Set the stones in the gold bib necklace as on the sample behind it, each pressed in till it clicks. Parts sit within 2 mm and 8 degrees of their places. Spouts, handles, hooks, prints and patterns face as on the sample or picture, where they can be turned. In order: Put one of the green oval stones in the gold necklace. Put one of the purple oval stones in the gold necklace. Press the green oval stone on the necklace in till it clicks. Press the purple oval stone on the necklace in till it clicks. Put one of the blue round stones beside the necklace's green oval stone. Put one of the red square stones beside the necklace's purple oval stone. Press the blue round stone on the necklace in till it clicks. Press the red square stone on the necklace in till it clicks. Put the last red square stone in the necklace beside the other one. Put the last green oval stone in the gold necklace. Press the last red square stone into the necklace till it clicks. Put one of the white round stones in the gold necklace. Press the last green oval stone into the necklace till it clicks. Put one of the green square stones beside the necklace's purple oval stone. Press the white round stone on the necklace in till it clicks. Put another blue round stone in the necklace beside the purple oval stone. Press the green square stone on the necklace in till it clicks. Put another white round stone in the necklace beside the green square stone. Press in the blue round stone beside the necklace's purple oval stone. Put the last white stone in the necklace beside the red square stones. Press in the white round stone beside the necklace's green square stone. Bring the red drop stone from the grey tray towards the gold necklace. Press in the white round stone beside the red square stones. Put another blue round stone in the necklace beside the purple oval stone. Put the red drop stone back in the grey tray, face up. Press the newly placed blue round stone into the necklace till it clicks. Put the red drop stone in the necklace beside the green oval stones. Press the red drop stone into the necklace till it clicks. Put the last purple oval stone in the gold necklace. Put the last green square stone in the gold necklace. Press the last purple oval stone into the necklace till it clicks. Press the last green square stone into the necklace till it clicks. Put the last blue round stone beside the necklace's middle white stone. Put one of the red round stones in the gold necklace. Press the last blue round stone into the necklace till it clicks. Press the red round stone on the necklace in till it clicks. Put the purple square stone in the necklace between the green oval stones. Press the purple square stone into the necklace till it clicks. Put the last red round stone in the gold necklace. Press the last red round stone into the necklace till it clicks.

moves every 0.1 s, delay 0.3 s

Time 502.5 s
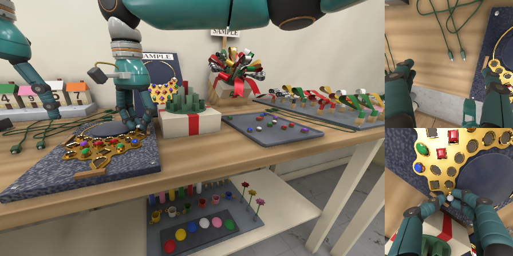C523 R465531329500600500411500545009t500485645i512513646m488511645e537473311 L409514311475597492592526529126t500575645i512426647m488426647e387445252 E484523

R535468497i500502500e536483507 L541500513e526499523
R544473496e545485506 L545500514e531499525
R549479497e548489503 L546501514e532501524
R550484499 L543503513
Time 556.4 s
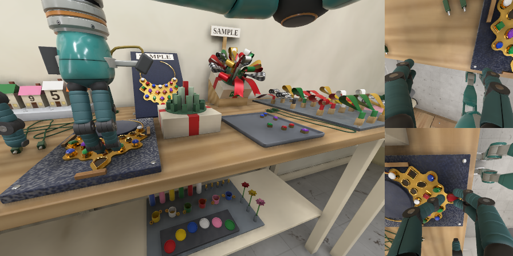C523 R466526301500600500534500406015t500484645i512516647m488516646e540472312 L425514283475597492592526529126t500575645i512426647m488426647e382441244 E484523

R544490529500503500500i500499500 L517508505e514503514
R545492529500503500500m500499501 L508509503
R545493529500504500500 L503506502
R544495529500504499500 L501503500
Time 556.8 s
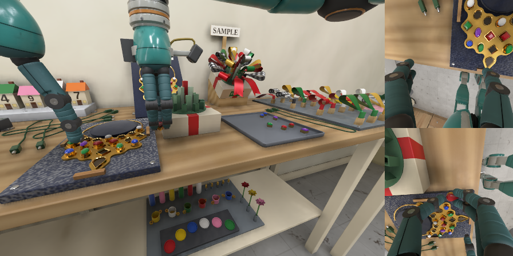C523 R482522312500600500529500404015t500484645i512516647m488516646e560469314 L438515288475596492592526529126t500575645i512426647m488426647e392442256 E484523

R544496530500504499500
R544499531500504500500m500500499e532493490 L500500500
R544502532500504500500
R545504531500503500500
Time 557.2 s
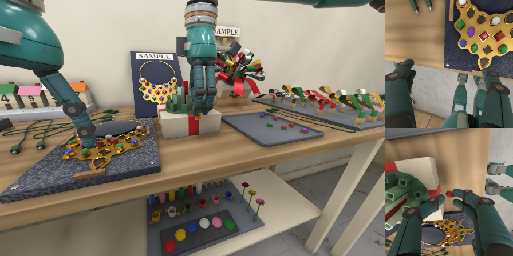C523 R504519326500600500524500403014t500484645i512515646m488515647e578467311 L442518289475597492592526529126t500575645i512426647m488426647e394443258 E484523

R543507531500503500500
R543508532501504499500
R543510531501504499500
R543511531500504500500
